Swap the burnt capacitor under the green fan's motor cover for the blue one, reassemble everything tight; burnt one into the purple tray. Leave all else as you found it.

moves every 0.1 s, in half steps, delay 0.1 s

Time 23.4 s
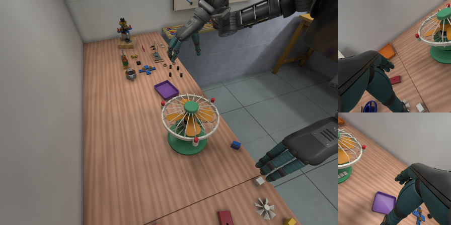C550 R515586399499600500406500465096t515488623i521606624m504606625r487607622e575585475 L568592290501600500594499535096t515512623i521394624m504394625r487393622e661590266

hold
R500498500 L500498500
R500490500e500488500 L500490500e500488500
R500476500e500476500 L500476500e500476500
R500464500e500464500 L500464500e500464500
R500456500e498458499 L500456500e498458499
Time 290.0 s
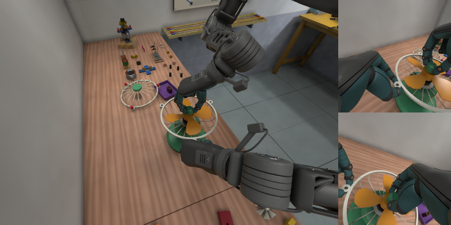C550 R515596335500600498402501518018t515530625i524563625m506564625r490542556e547571421 L518605308507577564600499491004t515467624i516441625m507455563r490457556e626559257

hold
Lt502490497i502512496
R500500500500500500500t500520493i499490497r500501499 Lt502493498i502510497
hold
hold
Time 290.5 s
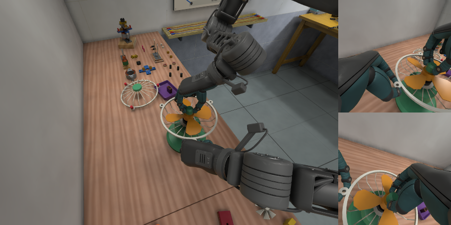C550 R515597335500600499402500522018t515530625i524562625m506563625r490543556e547571418 L518605308507577564600499491005t515467624i516441626m507455563r490457556e626559256

Li501510497
R499500502500500500500
hold
hold
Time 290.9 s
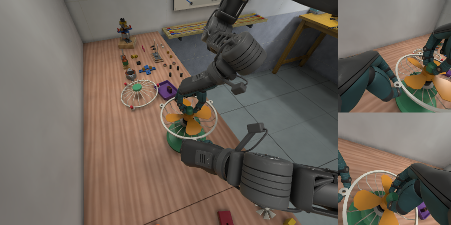C550 R515597335499600498403500523018t515530624i525562625m506563625r490543555e547572418 L518605308507577564600499491005t515467624i516441626m507455562r490457556e626559256

R500500500
Rt501514496i498494498m500494498 Lt501494498i501508497
R500500500503494499500t500504499i499498500m500498500 Lm500500501
R500498500503488499500t500499500i500501500m500501500 Lr500501501
R500498500503470499500t500497500i501503500m500503500 Li501508498
R500500500500448500500t500495500i501506500m500506500r500500501
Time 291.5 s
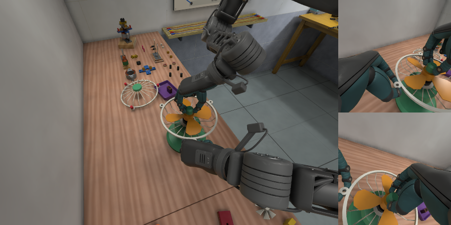C550 R515596335500600499402500519020t515528625i524563625m506564625r490543555e547571419 L518605308507577564600499491005t515468624i516441625m507455563r490457556e626559256

R499502502500416500500t500495500i500507500m500507500r500498505
R499502502500390500500i499505500m500504500r500497506e440460604
R500500500500378500500t500499500m500501500r500498508
R500498500500376500500
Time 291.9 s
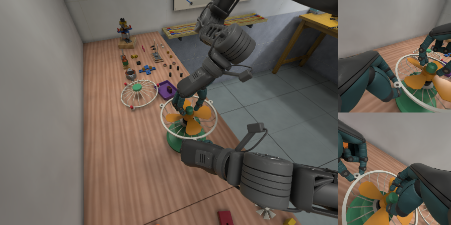C550 R515597335500600500406500466032t515523625i525570625m506571625r490541559e539567434 L518605308507577564600499491005t515468624i516441626m507455563r490457556e626559256

R502500501499376497500r500500504e427424575
R502500501499380497500r500500502
R499498502498388499500
R500498500498394499500r500500501 Lt502493498i502509497
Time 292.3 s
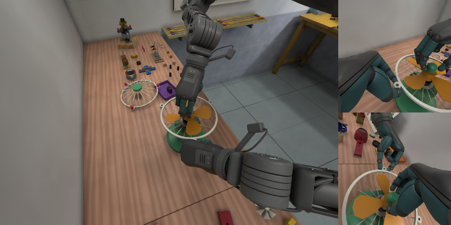C550 R515596335499600501466500406032t515523625i524570625m506570625r490540565e524553448 L518605308507577564600499491005t515468624i516441626m507455563r490457556e626559256

R498500499499398497500 Li501508498
R498500499499400497500e451456459
R501500498499400497500
R500498500501392498500 Lt501494499i501508497
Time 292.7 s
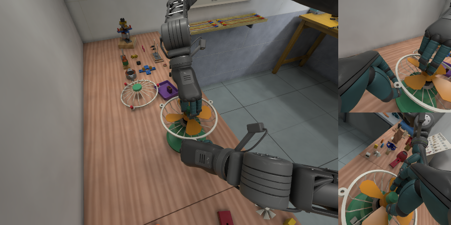C550 R515597335499600500537500407032t515523625i524570625m506570625r490540566e513542445 L518605308507577564600499491005t515468624i516441626m507455563r490457556e626559256

R501500498501384498500
R501500498500378500500
R502500501500376500500
R502498501500374500500e483462385 Lt502493498i501507498
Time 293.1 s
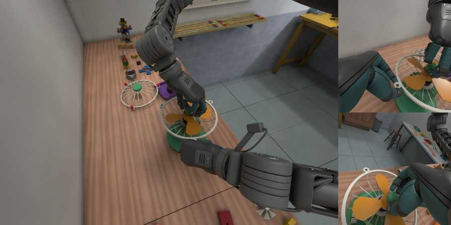C550 R515597335499600499596500472032t515523625i524570625m506570625r490540566e507538422 L518605308507577564600499491005t515468624i516441625m507455563r490457556e626559257

R500500500502374501500
R498500499502374501500e497458397
R500502500502380501500e498450409
R499500502502420501500
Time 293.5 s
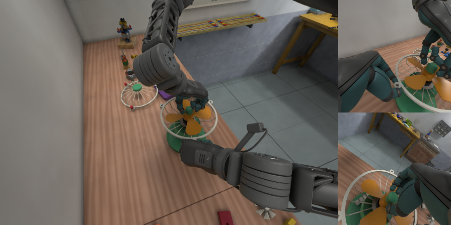C550 R515597335500600499588500547032t515523625i524570625m506570625r490540566e506531405 L518605308507577564600499491005t515468624i516441626m507455563r490457556e626559257

R499500502502466501500
hold
R500500500
Rt500506500i500496500m500495500
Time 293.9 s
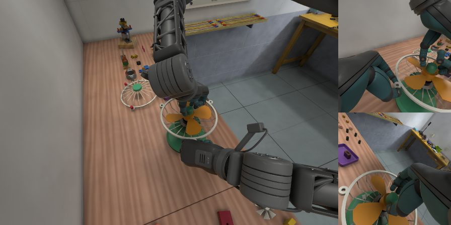C550 R515597335500600500565500576032t515523625i524570625m506570625r490540566e506526398 L518605308507577564600499491005t515468624i516441626m507455563r490457556e626559256

Ri500495500
Rt500506500m500495500
R500500500500504500500t500505500i500495500m500495500
R502500501500508500500t500500499i500495500m500495500
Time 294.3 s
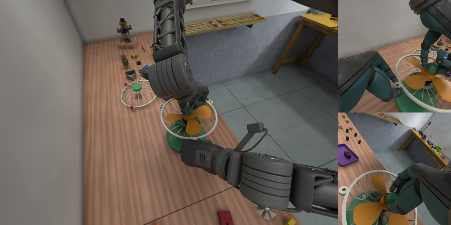C550 R515596335500600500566500575022t515528625i524565625m506565626r490540566e506527398 L518605308507577564600499491005t515468624i516441626m507455563r490457556e626559256

R501500503500524500500i500495500m500499500
R500502500500542500500t501507499i499499500m500498499e495504527
R500502500499574502500t501516497i499497499m500496498r500500498
R500500500499604502500t502522494i499495497m500492496r500500497
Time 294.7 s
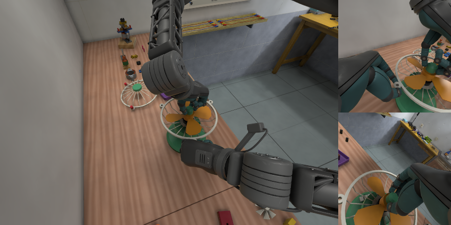C550 R515596335499600499586501552020t515529625i524564626m506564626r490540566e505528404 L518605308507577564600499491005t515468624i516441626m507455563r490457556e626559257

R501502503500620500500t501515495m500493497e493526600
R502502501499624497500t502517495i499493498m500492497r500500497
R502500501498626499500t502518494i498492498m499491497r500500497
R502500501498624499500t502520493i498491497m499490496e512510616
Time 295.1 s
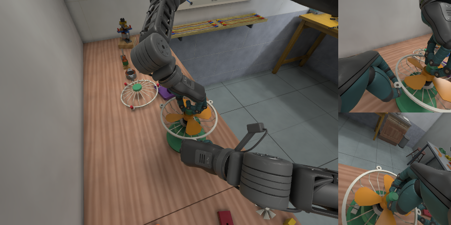C550 R515597335499600500598501479019t515530624i524564625m507564625r490540562e504532419 L518605308507577564600499491005t515468624i516441626m507455563r490457556e626559256

R502500501498616499500r500500497
R502500501498606499500
R503500499498602499500r500501497e535528572 Lt501493498i501509497
R504500497498602499500e560568558 Li501508498
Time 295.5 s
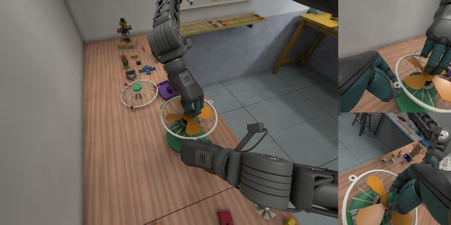C550 R515596335499600500545500411018t515531624i524564625m506563625r490541559e508535444 L518605308507577564600499491005t515468624i516441626m507455563r490457556e626559256

R504500497498604499500e584598541 Li501509497
R502500496500604500500r500501498e586592522 Lt502490498i502510497
R501500498500604500500 Lt502489497i502512496
R501500498500610500500 Lt502487496i502514495m500500499r500499499
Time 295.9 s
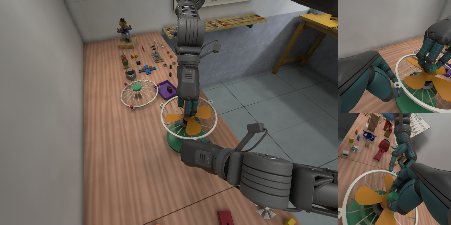C550 R515597335500600500474500404018t515530624i524563625m506563625r490542556e524552449 L518605308507577564600499491005t515468624i516441626m507455563r490457556e626559256

R499500497500618500500 Lt502486495i502515494
R499500497500626500500 Lt502484495i503517494
R499498497502628501500 Li503517493
R499498497502628501500e569554385
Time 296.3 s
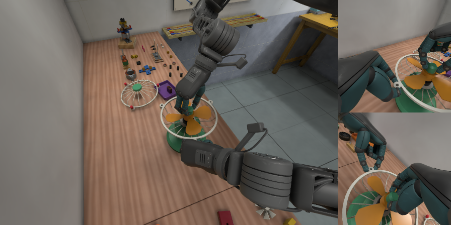C550 R515597335500600499410500457018t515530624i524563625m506563625r490542556e540567436 L518605308507577564600499491004t515467624i516441626m507455563r490457556e626559257

R498500499502626501500
R498498499502596501500
R501498498502548501500
hold
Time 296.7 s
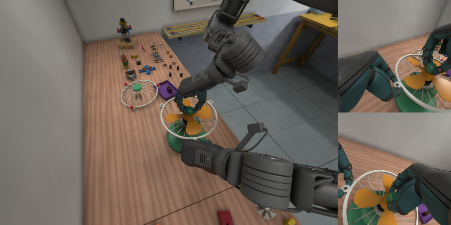C550 R515597335500600498402500519018t515530624i524563624m506563625r490542556e549572420 L518605308507577564600499491004t515467624i516441625m507455563r490457556e626559257

R500498500503500499500 Lt503488496i503515495
Lt502493498i501509497
Rt502520494i499492498m500492497r500501500 Lt502495499i501508498
Rt501510498i499496500m500496499 Lm500500501r500500501
R498498499500496500500t500499500i500501500m500501500r500499500
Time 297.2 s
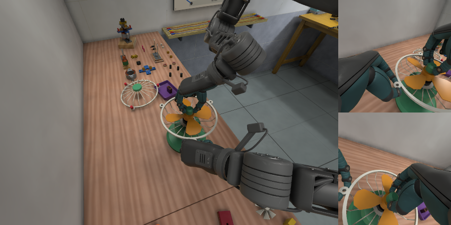C550 R515597335500600499402500521019t515530624i524563625m506563625r490543556e550572418 L518605308507577564600499491005t515468624i516441626m507455563r490457556e626559256

R498500499500484500500t500497500i500502500m500502500r500499500 Lr500501501
R500500500500464500500t500496499i500504499m500504499
R500500500500432500500t500497500i500505500m500504500e459484567
R499500502500402500500i500502500
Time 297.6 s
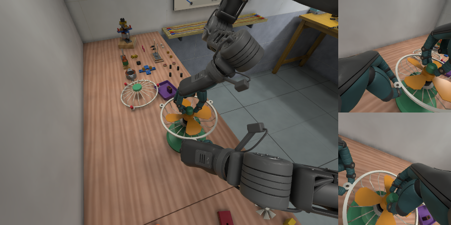C550 R515597335500600499400500495026t515526624i524567625m506567625r490542556e546571425 L518605308507577564600499491005t515468624i516441626m507455563r490457557e626559257

R498500504500382500500t500498500i500501500m500503500r500500502
R502500501500376500500i500501500r500499505e429440603 Lt501493498
R502500501500376500500r500498506
R501500503499378497500i500502500r500498506
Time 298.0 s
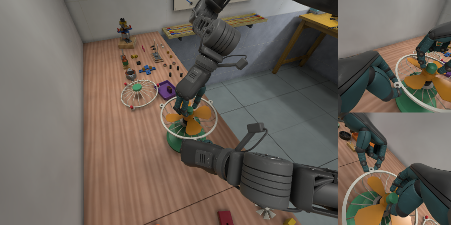C550 R515596335499600501438500422031t515524624i524569625m506570625r490541560e531560445 L518604308507577564600499491005t515468624i516441626m507455563r490457557e626559256

R501500503499384497500m501500500r500499505
R499500502499392497500r500500504
R498500499499396497500
R498500499499398497500i500500501e444450469
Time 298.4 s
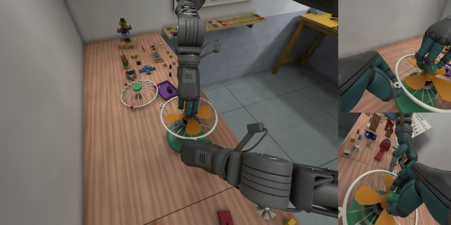C550 R515597335499600501502501400031t515524624i524570625m506570625r490540565e521549449 L518605308507577564600499491005t515468624i516441626m507455563r490457557e626559256

R500498500499400497500
R500500500499396497500
R501500498501386498500
R501500498500376500500
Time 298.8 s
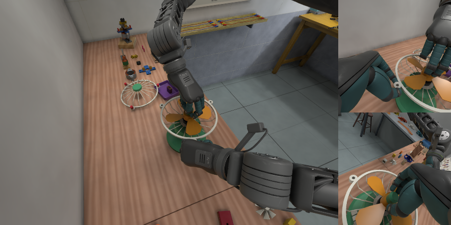C550 R515597335500600500568500427031t515524624i524570626m507570625r490540566e511542440 L518605308507577564600499491005t515468624i516441626m507455563r490457557e626559256

R500500500500374500500
R502500501500374500500e478464385
R500500500500374500500
R497500501502374501500e494458393
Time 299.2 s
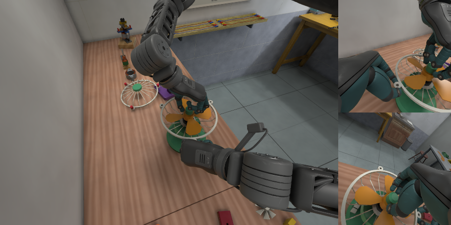C550 R515597335500600499598501518031t515524624i524570626m507570625r490540566e506535413 L518604308507577564600499491005t515468624i516441626m507455563r490457557e626559256

R502500501502374501500e496448403
R499500502502400501500
R499500502502448501500
Re499492488
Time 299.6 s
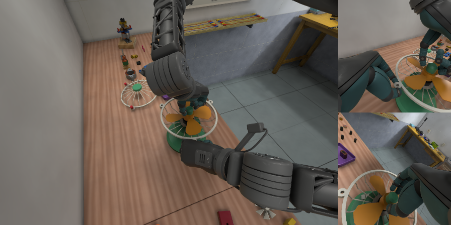C550 R515597335500600499567501574031t515524624i524570626m507570625r490540566e506528400 L518604308507577564600499491005t515468624i516441626m507455563r490457557e626559257

hold
hold
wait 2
Rt500504501i500494500m500496501
R500500500500502500500
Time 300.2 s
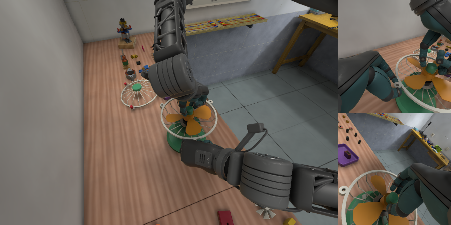C550 R515597335500600499566501576031t515524624i524570626m507570625r490540566e506527399 L518604308507577564600499491005t515468624i516441626m507455563r490457557e626559256

R500500500500504500500t500504500i500494499m500495500
R500500500500510500500t500506500i500493500m500494500
R500500500500524500500t500506500m500494500
R500500500500544500500t501501500i500499500m500499500
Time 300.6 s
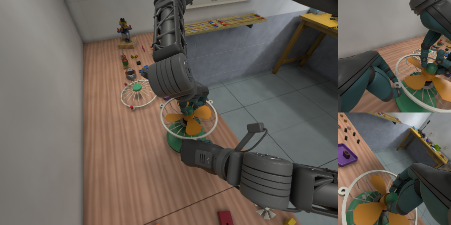C550 R515597335500600499568501573022t515527625i524564626m507565626r490540566e506527399 L518605308507577564600499491005t515468624i516441626m507455563r490457557e626559256

R500502500500578500500t502509497i499497498m499496498r500500499
R500502500500606500500t502516495i498493497m499493496r500500497e493522580
R499502502500622500500t502521493i498490496m499490495
R499500502500624500500m500491496r500500497
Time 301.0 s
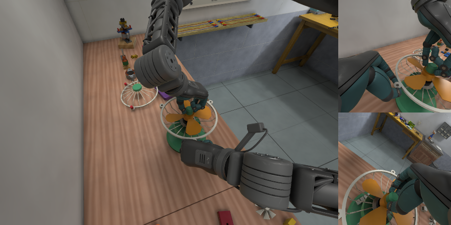C550 R515597335499600500595501531019t515529624i524563626m506564625r490540565e505531409 L518604308507577564600499491005t515468624i516441626m507455563r490457557e626559256

R502500501498626499500i498488496m500490496r500500497e506518618
R500500500498624499500i498489497
R500500500498616499500r500500497
R500500500500608500500 Lt502492498
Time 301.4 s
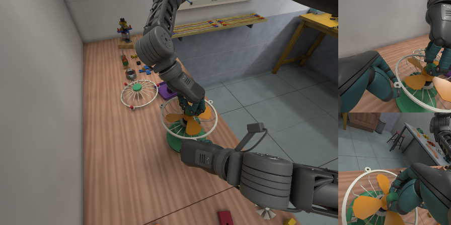C550 R515597335500600500584501446018t515530624i524563625m506563625r490540561e506535431 L518605308507577564600499491005t515468624i516441626m507455563r490457557e626559256

R502500501499604502500r500501497e541536573 Lt502493498
R503500499497604501500e572578557 Lt502492498i502509497
R503500499498604499500e592600539 Lt502493498i501507497
R501500498500606500500r500501499 Li501508497
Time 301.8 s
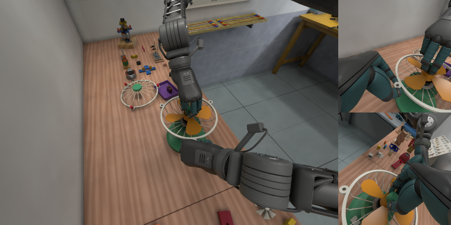C550 R515597335500600500515500401018t515530624i524562626m506563625r490541558e519548449 L518605308507577564600499491005t515468624i516441626m507455563r490457557e626559256

R501500498500606500500e574572496 Lt502491498i502510497
R501500498499612502500 Lt501494499i501508498
R499500497502620501500r500501499 Lt501493498i501509497
R498500499502624501500 Lt502491497i501510496
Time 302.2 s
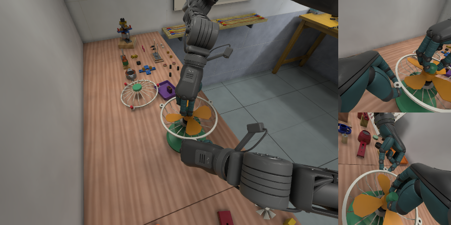C550 R515597335500600500451500413018t515530624i524562626m506563625r490542557e530559447 L518605308507577564600499491005t515468624i516441626m507455564r490457557e626559256

R498500499502626501500 Lt502493498i502509497r500499499
R498498499502626501500e569546385 Li501508498m499500499
R500498500502624501500
R501498498502586501500 Lt502492498i502511497
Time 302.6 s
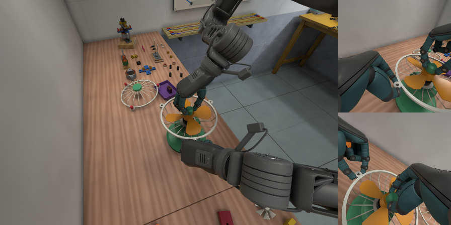C550 R515597335501600499400501493018t515529624i524562625m506562625r490543556e549573423 L518605308507577564600499491005t515467624i516441626m507455563r490457556e626559256

R501498498502538501500t501521493m500492497 Lt501494498i501508497
R500498500502508501500
Lt501493498i501509497m500501501
Rt501518495i499491497m499493497 Lt501494499i501508498r500501501
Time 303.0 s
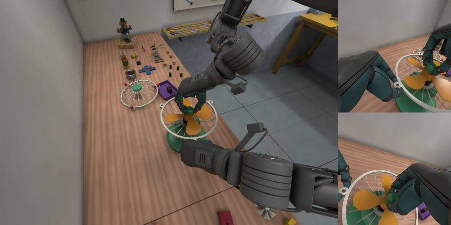C550 R515597335500600499402500521018t514529624i524562625m507563625r490543556e552573418 L518605308507577564600499491005t515468624i516441625m506455563r490456556e626559256

R500498500502498501500t501508498i499496499m500497499
R500498500500494500500t500499500i500501500m500501500
R500500500500478500500t500497500i500503500m500503500
R500500500500458500500t500495500i500505500m500505500e474492541
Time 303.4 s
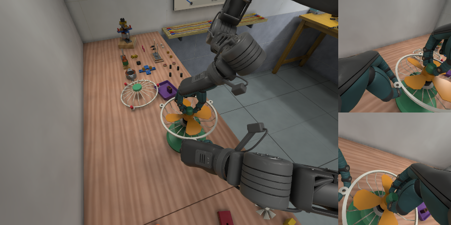C550 R515597335500600500402500518021t514527625i524563626m506564626r490543556e551573419 L518604308507577564600499491005t515468624i516441626m506456564r490457557e626559256

R500500500501426498500t500494500i500508500m500507500r500499504
R500500500501398498500t501497500i500506500m500505500r500499505
R501502503500380500500r500499505e432456609
R501500503498374499500r500499505
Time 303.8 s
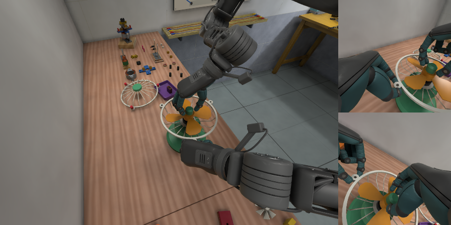C550 R515597335500600500404500472033t514522625i524570626m506570625r490542559e544570431 L518605308507577564600499491005t515468624i516441626m506456564r490457557e626559256

R501500503499376497500t500501500r500499505
R502498501499378497500
R500500500498384499500
R497498501498392499500
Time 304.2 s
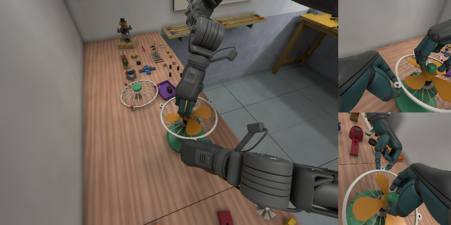C550 R515597335500600501460501408033t515523624i524571626m506571625r490541565e529557447 L518604308507577564600499491005t515468624i516441626m506456564r490457557e626559256

R499500502499396497500r500500501
R500500500499396497500e441448465
R500500500499394497500
R500500500501386498500
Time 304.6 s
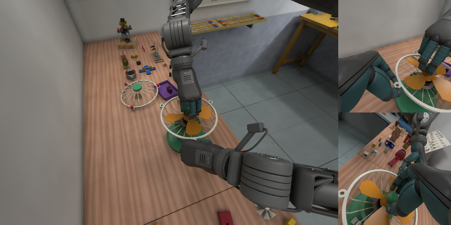C550 R515597335499600501533501406032t515523624i524571626m506571625r490541566e516546445 L518604308507577564600499491005t515468624i516441626m506456564r490457557e626559256

R501500498501378498500
R501498498499376497500
R503500499501374498500e474468385
R502500501501374498500
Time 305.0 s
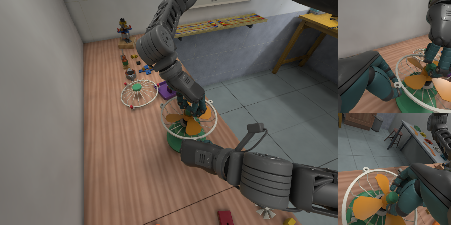C550 R515597335499600499592501461032t515523624i524571626m506571625r490541566e509541428 L518604308507577564600499491005t515468624i516441626m506456564r490457557e626559256

R500500500502374501500e490460389
R500500500502374501500e492450397
R500500500502380501500e489430409
R499500502502420501500e489442438
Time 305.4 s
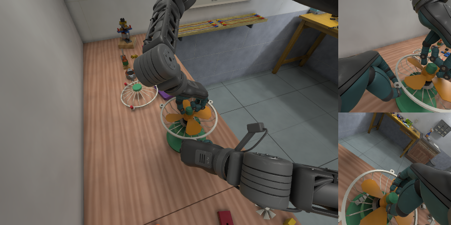C550 R515597335500600499588501548032t515523624i524571626m506571625r490541566e506533406 L518604308507577564600499491005t515468624i516441626m506456564r490457557e626559256

R499500502502466501500
hold
Lt502492497
Rt500505500i500494500m500495500 Lt502493498
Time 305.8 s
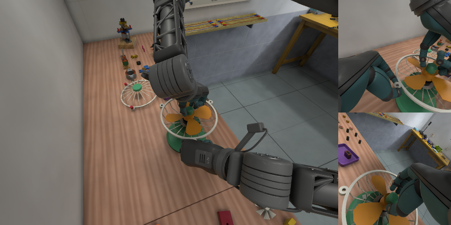C550 R515597335500600500565500576032t515523624i524571626m506571625r490541566e505525398 L518604308507577564600499491005t515468624i516441626m506456564r490457557e626559256

hold
Rt500505500i500494500m500495500
R500500500500504500500t500505500i500494500m500495500
R500500500500508500500t500499500i500494500m500495500
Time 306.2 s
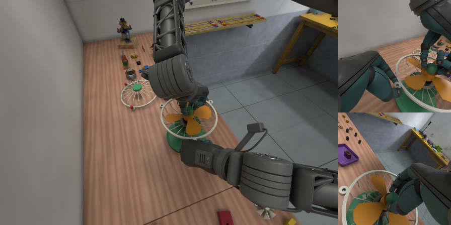C550 R515597335500600500566500575022t515528625i524564626m506565626r490541566e505525398 L518605308507577564600499491005t515468624i516441626m506456564r490457557e626559256

R500500500500524500500t500499500i499498500m500494500
R500500500500542500500t501511497i499495498m500495498r500500499
R500502500500570500500t502523492i498490496m499492495r500500497
R500502500500596500500t503532488i497485494m499487493e492520572 Lt502491498i502509497
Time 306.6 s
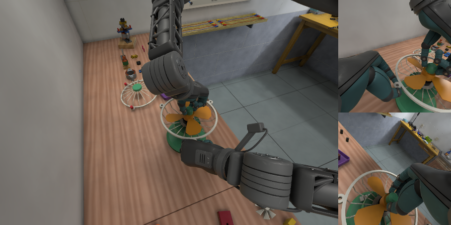C550 R515597335500600500585500553019t515529624i524562626m506563625r490541565e505528403 L518605308507577564600499491005t515468624i516441626m506456564r490457557e626559256

R499500502500612500500r500500497 Lt501493498i501507497
R502500501500614500500t503529489r500500497
R500500500500614500500i498485494e501514606 Li501507498
R500500500498614499500r500500497
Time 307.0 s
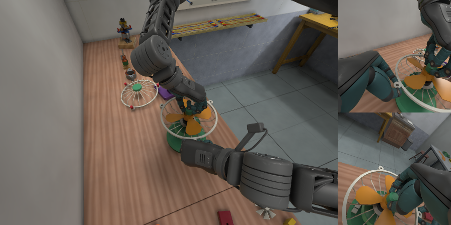C550 R515597335499600500599501486018t515530624i523562625m506563625r490541562e504531417 L518605308507577564600499491005t515468624i516441625m506455564r490457557e626559256

R500500500498612499500
R500500500500610500500i497486495m500486494r500501497
R498500499500594500500 Li501509497
R497498496497574501500t511528489m499484493r500501497 Lt502491498i502511497
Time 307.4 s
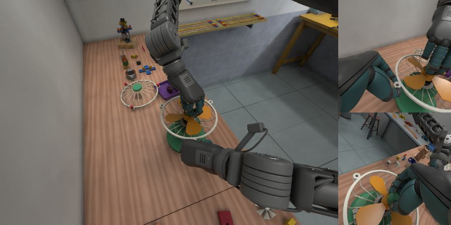C550 R515597336500600501555501416017t508531623i524560625m507565626r490541558e506533441 L518605308507577564600499491004t515467624i516441626m506455564r490457557e626559256

R498500499500496500500 L498500499t502490497i502513496m500500499r500499499
Rt515528489r500501498
hold
Lt502489497i502511496
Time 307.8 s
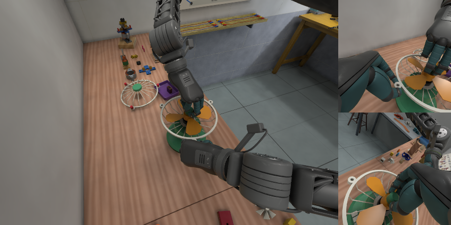C550 R515597335500600500557500418017t510530624i524561625m505563625r490542556e506532441 L518605308507577564600499491004t515468624i516442626m506456563r490457556e626559256

hold
R502500501500502500500 Lt501491498i501510497m500499500
R502500501500512500500t513529488i497485494 Lt501493498i500507497
R502500501500528500500
R502500501500538500500 Lm500500501
